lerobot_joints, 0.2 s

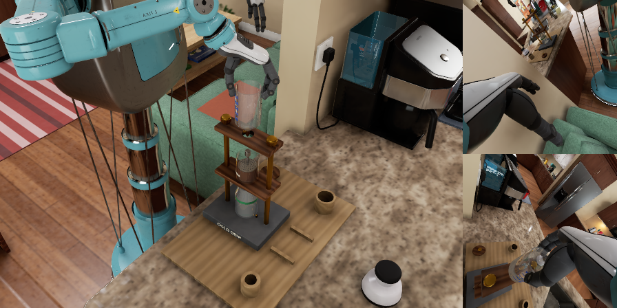R joints 104 53 -97 114 76 -62 40, 471 -181 425, 0 -2 -100, 90 44 0, 52, tips 15 11 124, 21 78 125, 4 79 126. L joints 74 115 -107 105 134 -48 -90, 200 510 244, 0 0 -100, -64 77 0, 96, tips 15 12 123, 21 -106 124, 4 -106 125. Torso joints 581. Base. Camera 772 -912 938, -32 68 -66, 91 42 -1
{"right_j1.pos": 104.2, "right_j2.pos": 53.3, "right_j3.pos": -96.6, "right_j4.pos": 114.3, "right_j5.pos": 75.7, "right_j6.pos": -61.7, "right_j7.pos": 40.1, "right_grip.pos": 54, "right_thumb_x.pos": 15.0, "right_thumb_y.pos": 11.4, "right_thumb_z.pos": 124.4, "right_index_x.pos": 21.4, "right_index_y.pos": 78.3, "right_index_z.pos": 125.3, "right_middle_x.pos": 4.1, "right_middle_y.pos": 78.7, "right_middle_z.pos": 125.7, "left_j1.pos": 74.5, "left_j2.pos": 115.4, "left_j3.pos": -107.2, "left_j4.pos": 104.7, "left_j5.pos": 134.0, "left_j6.pos": -47.9, "left_j7.pos": -89.7, "left_grip.pos": 100, "left_thumb_x.pos": 15.2, "left_thumb_y.pos": 12.0, "left_thumb_z.pos": 123.1, "left_index_x.pos": 21.2, "left_index_y.pos": -105.7, "left_index_z.pos": 124.2, "left_middle_x.pos": 4.1, "left_middle_y.pos": -106.2, "left_middle_z.pos": 125.3, "t1.pos": 580.5, "forward.pos": 0.0, "left.pos": 0.0, "turn_left.pos": 0.0}

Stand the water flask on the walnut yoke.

{"right_j1.pos": 103.7, "right_j2.pos": 53.1, "right_j3.pos": -96.9, "right_j4.pos": 114.3, "right_j5.pos": 74.9, "right_j6.pos": -61.4, "right_j7.pos": 40.3, "right_grip.pos": 39, "right_thumb_x.pos": 15.9, "right_thumb_y.pos": 38.4, "right_thumb_z.pos": 119.4, "right_index_x.pos": 21.0, "right_index_y.pos": 61.0, "right_index_z.pos": 122.5, "right_middle_x.pos": 4.3, "right_middle_y.pos": 67.4, "right_middle_z.pos": 123.3, "left_j1.pos": 74.5, "left_j2.pos": 115.4, "left_j3.pos": -107.2, "left_j4.pos": 104.7, "left_j5.pos": 134.0, "left_j6.pos": -47.9, "left_j7.pos": -89.8, "left_grip.pos": 100, "left_thumb_x.pos": 15.2, "left_thumb_y.pos": 12.0, "left_thumb_z.pos": 123.1, "left_index_x.pos": 21.2, "left_index_y.pos": -105.7, "left_index_z.pos": 124.2, "left_middle_x.pos": 4.1, "left_middle_y.pos": -106.2, "left_middle_z.pos": 125.3, "t1.pos": 580.5, "forward.pos": 0.0, "left.pos": -0.1, "turn_left.pos": 0.0}
